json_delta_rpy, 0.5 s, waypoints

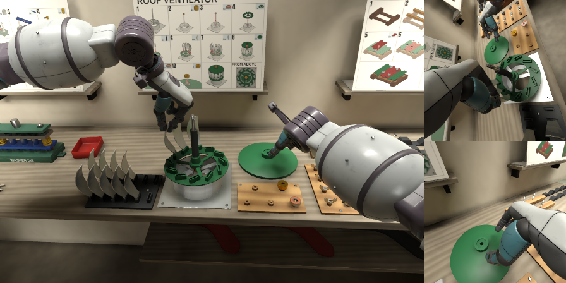R 940 -153 69, 22 49 -84, 91 -41 0, 38, tips 21 18 153, 22 98 154, 8 54 93. L 752 138 189, -2 36 -93, -71 65 27, 0, tips 22 -48 153, 25 -64 155, 9 -56 78. Base. Camera 196 -264 574, 75 36 -55, 41 -91 -3

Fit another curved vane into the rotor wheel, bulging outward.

{"right": {"position": {"x": 0.0, "y": 0.2, "z": 0.0}, "thumb": {"thumb_x": 0.5, "thumb_y": 0.8, "thumb_z": 0.0}, "index": {"index_x": -0.4, "index_y": -0.8, "index_z": 0.0}, "middle": {"middle_x": -0.1, "middle_y": 0.6, "middle_z": -0.5}}, "left": {"position": {"x": 12.7, "y": 1.4, "z": -4.4}, "rotation": {"roll": -0.5, "pitch": 6.9, "yaw": -0.2}, "thumb": {"thumb_x": 1.7, "thumb_y": -10.0, "thumb_z": -3.0}, "index": {"index_x": 1.8, "index_y": 10.5, "index_z": -3.1}, "middle": {"middle_x": 0.0, "middle_y": 0.0, "middle_z": -0.1}}, "base": {"forward": 0.1, "left": 0.1, "turn_left": 0.0}}
